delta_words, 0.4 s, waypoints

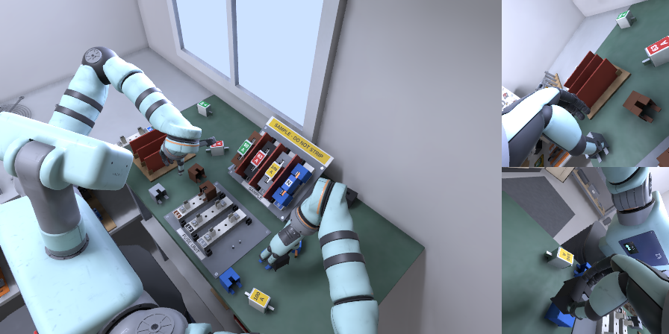R 65 700 333, -6 99 14, -87 2 -50, 33, tips 13 16 104, 18 61 105, 3 61 105. L -220 690 601, -4 100 -8, 67 -3 -75, 41, tips 12 -12 104, 18 -66 105, 3 -66 105. Base. Camera 803, 0 76 66, 100 0 0

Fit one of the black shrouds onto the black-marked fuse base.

R left 46 up 25 away 60 tipaway 1 ccw 30 tipright 1 close 14t501514497i500491498m500495499 L left 72 up 5 away 78 tipnear 4 open 1t500501500i500500500m500499500 B500500500
